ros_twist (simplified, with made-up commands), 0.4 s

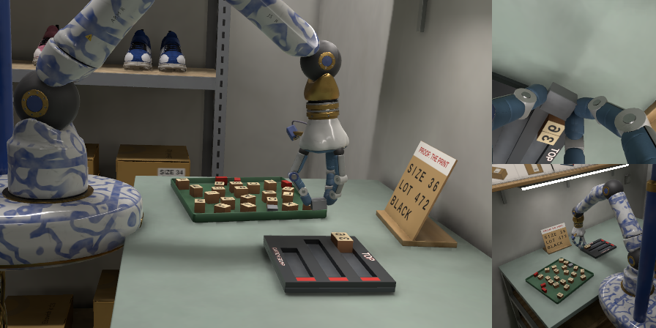R 572 -53 84, 11 -4 -99, 99 -4 11, 19, tips 0 -35 147, 7 5 147, -7 5 147. Base. Camera 259 -1115 372, 14 97 -21, 99 -14 5

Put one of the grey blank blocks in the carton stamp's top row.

twist: {linear: {x: 0.047, y: -0.244, z: -0.020}, angular: {x: -0.04, y: -0.08, z: 0.04}}
gripper: {position: 0.004}
thumb: {thumb_x: 0.000, thumb_y: 0.000, thumb_z: 0.000}
index: {index_x: 0.000, index_y: 0.000, index_z: 0.000}
middle: {middle_x: 0.000, middle_y: 0.000, middle_z: 0.000}
cmd_vel: {linear: {x: 0.000, y: 0.000}, angular: {z: 0.000}}
